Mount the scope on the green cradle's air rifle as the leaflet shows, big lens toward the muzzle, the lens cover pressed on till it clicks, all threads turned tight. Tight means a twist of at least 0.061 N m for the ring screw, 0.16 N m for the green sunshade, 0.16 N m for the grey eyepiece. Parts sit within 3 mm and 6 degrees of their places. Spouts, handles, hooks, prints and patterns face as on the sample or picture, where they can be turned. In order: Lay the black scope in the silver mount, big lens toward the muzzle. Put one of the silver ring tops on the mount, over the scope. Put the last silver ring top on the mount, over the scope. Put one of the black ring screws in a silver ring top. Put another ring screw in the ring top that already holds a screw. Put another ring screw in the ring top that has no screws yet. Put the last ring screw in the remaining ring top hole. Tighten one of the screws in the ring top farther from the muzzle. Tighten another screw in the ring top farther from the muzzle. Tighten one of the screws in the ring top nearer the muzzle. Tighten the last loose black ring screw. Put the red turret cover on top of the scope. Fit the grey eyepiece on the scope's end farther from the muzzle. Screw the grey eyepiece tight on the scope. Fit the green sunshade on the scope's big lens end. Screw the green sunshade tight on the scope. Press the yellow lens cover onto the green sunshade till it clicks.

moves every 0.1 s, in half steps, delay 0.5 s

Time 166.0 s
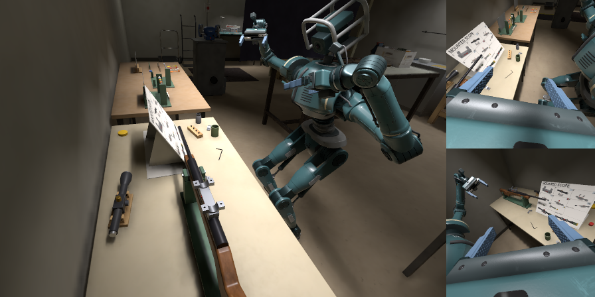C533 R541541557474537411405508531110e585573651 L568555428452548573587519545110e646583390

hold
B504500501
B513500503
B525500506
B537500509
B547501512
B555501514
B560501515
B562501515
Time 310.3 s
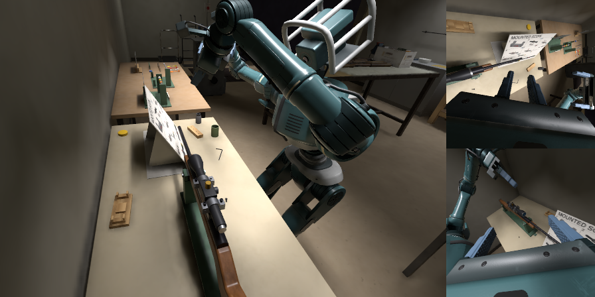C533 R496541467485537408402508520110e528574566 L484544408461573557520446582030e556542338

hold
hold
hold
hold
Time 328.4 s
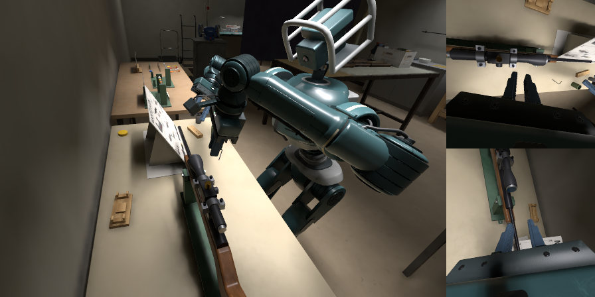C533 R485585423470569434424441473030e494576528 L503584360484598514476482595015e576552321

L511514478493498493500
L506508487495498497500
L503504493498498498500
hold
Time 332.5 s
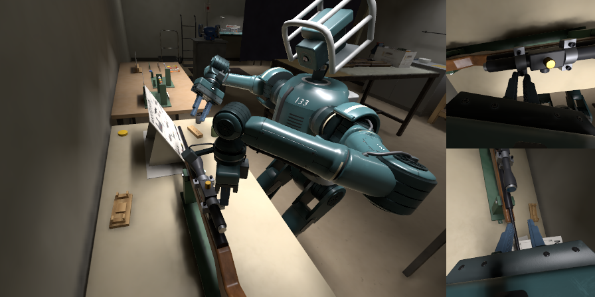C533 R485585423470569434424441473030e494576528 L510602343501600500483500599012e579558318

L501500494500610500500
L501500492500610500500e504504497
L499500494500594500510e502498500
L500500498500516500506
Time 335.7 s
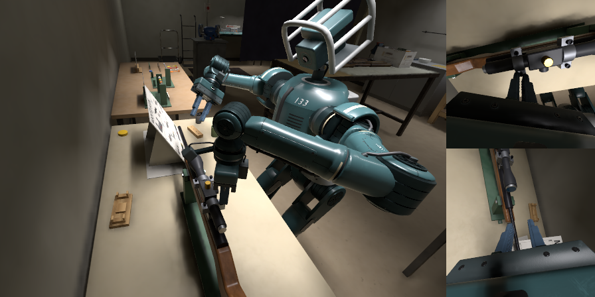C533 R485585423469569434424441473030e494576528 L510602343500600500528500596006e579559318

L497500505502406502488
L500498500500482500500
L501500496500564500500
L503500493500602500500
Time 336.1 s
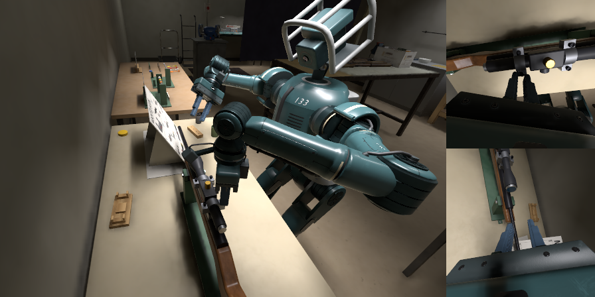C533 R485585423470569434424441473030e494576528 L510602343500600500483500598012e579558318

L501500494498608500500
L501500492498608498500e498500500
L499500494500594498510
L500500498500516500506
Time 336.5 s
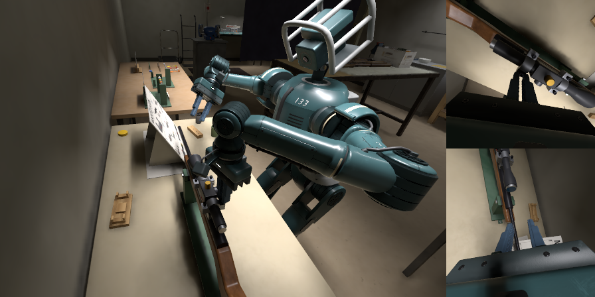C533 R485585423469569434424441473030e494576528 L509602344500600500450500587007e580557318

L500500502500434502500
L501502504500398500500
L499500508500392500500
L497500509500392500500e497486505
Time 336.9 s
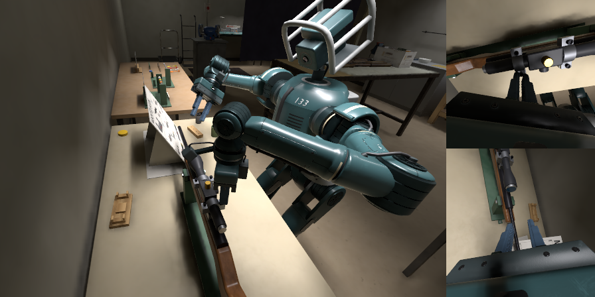C533 R485585423469569434424441473030e494576528 L510602343501600500528500596006e579558318

L497500505500406500488
L500500500500482500500
L501500496500564500500
L503500493500602500500
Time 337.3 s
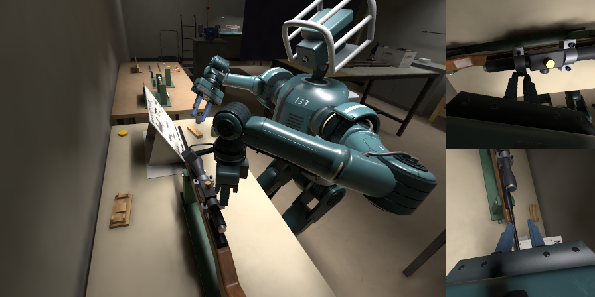C533 R485585423470569434424441473030e494576528 L510602343500600500482500598012e579558318

L503500493500600500500
L501500496500562500500
L502500498500522500500
hold
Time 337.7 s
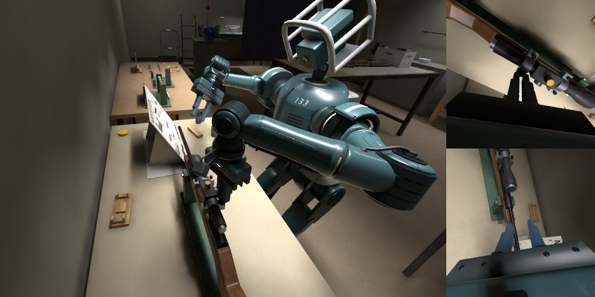C533 R485585423469569434424441473030e494576528 L509602344500600500450500586006e579557318

hold
L499500496498544498500e498492502
L499500494498574498510
L500500498500514500506
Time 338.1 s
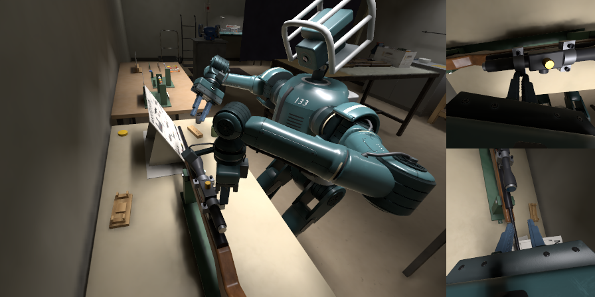C533 R485585423469569434424441473030e494576528 L510602343500600500505500600006e580559318

L500500502500434500500
L501502504500398500500
L499500508500392502500
L497500507500392502500e502490502
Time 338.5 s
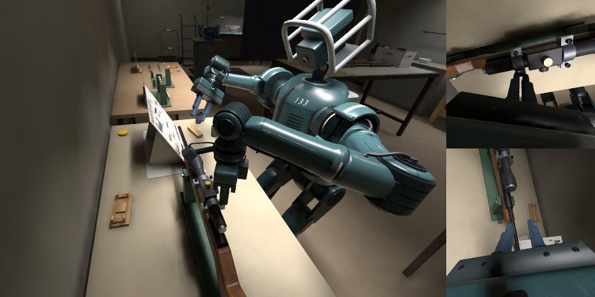C533 R485585423469569434424441473030e494576528 L510602343501600500528500596006e579558318

L497500505500408500488
L500500500500484500500
L504500497500564500500
L503500495500600498500
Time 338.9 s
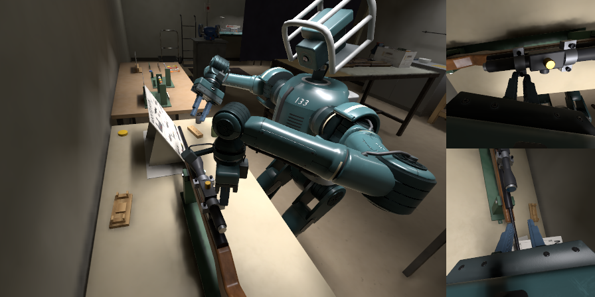C533 R485585423470569434424441473030e494576528 L510602343500600500482500598012e580558318

L503500493500608498500e498502500
L501500494500608500500
L501500494500592500510
L502500498500516500506
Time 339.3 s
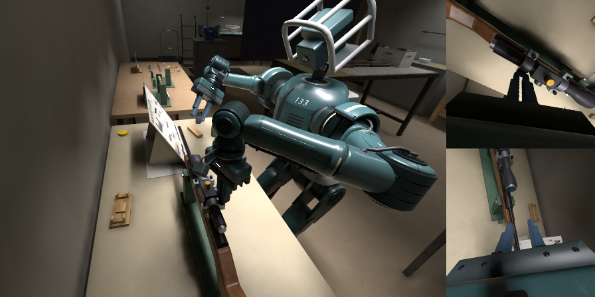C533 R485585423469569434424441473030e494576528 L509602344500600500450500586006e580557318

L498502502500436500500
L499502506500400500500
L499500506500392500500e500490502
L499500506500392500500
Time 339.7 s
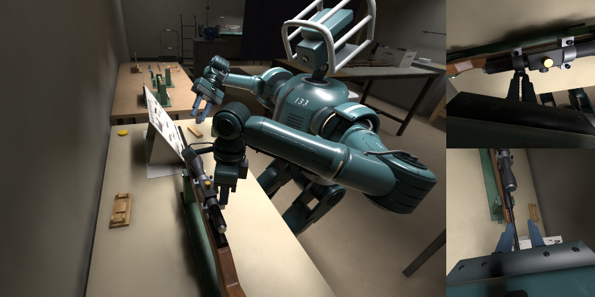C533 R485585423469569434424441473030e494576528 L510602343500600500527500596007e580558318

L497500505500406500488
L498500500500484500500
L501498496500564500500e504498499
L501498494500600500500
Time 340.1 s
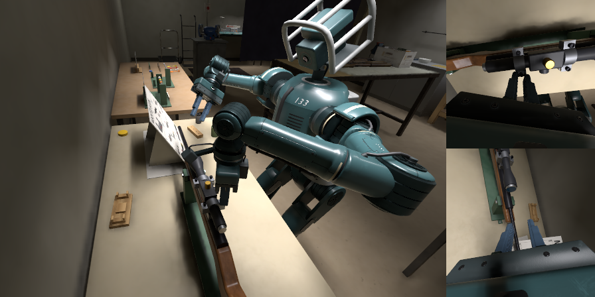C533 R485585423469569434424441473030e494576528 L510602343500600500482500598012e580558318

L501498494500608500500
L499498492500608500500
L499498494500592500510
L500498498498516502505
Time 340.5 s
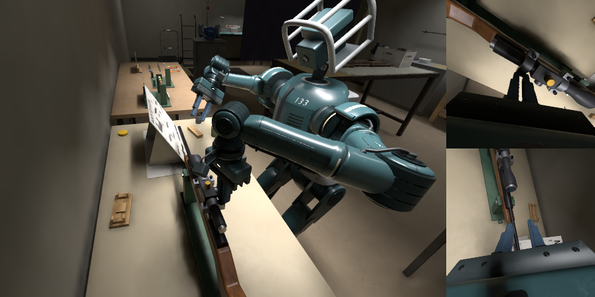C533 R485585423469569434424441473030e494576528 L510602344501600500450500587007e579557318

L500498502500436502500e502490502
L498500502500398500500
L499502506500392500500
L497500509500392500500
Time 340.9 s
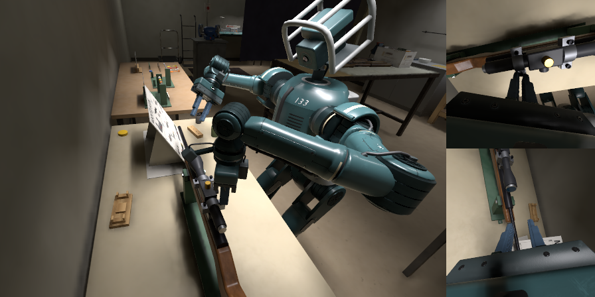C533 R485585423469569434424441473030e494576528 L510602343501600500527500596007e579559318

L497500507500406500488
L500500500500484500500
L502502498500564500500e508502497
L503502495500600500500
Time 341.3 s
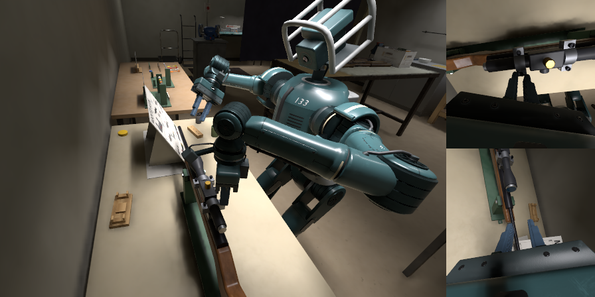C533 R485585423469569434424441473030e494576528 L510602343501600500482500598012e580557318

L501500494500608500500
L501500494500608498500
L499500494498592500510e500500500
L500500498500516500506
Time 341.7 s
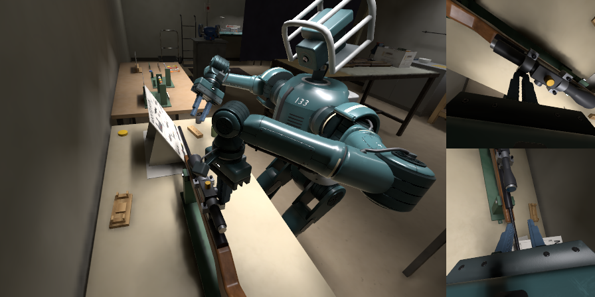C533 R485585423469569434424441473030e494576528 L509602344500600500450500587007e579557318

L500502502500436500500
L499504504500398500500
L499500506500392502500
L499498508500394502500e500490502
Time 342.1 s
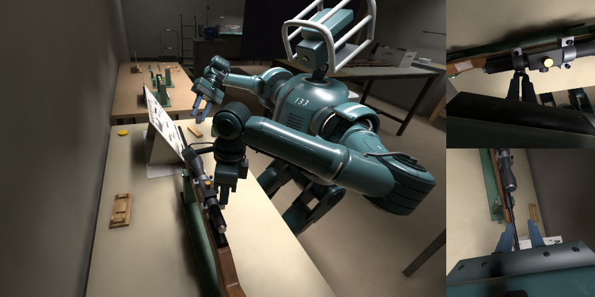C533 R485585423470569434424441473030e494576528 L510602343501600500527500596006e580558318

L497500507502408500487e497486505
L498500500500484500500
L501500496500564500500
L503500493500600500500
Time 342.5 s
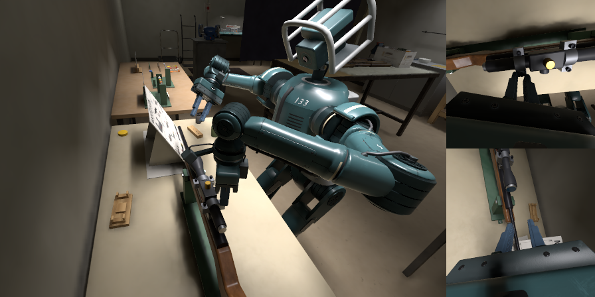C533 R485585423469569434424441473030e494576528 L510602343500600500481500598012e580558318

L501500494500606500500
L501500494498608500500
L499500494498592500510
L500500498500516498506e500492502
